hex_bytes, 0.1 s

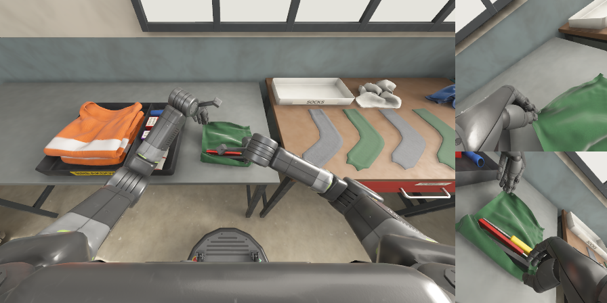R 72 512 332, 0 100 0, 3 0 100, 21, tips 15 29 125, 21 65 126, 4 65 126, -12 65 121, -28 66 109. L -101 488 509, 11 99 3, 0 3 -100, 0, tips 17 -46 125, 22 -56 127, 4 -44 124, -13 -47 121, -28 -49 109. Base. Head 0 52. Camera 562, 0 82 58, 100 0 0

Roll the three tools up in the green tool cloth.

8147D18188018007DDC99800800800800800800800800800800800800800800800800800800800800800FFC800800800800800800800800800800800800800800800800800800800800
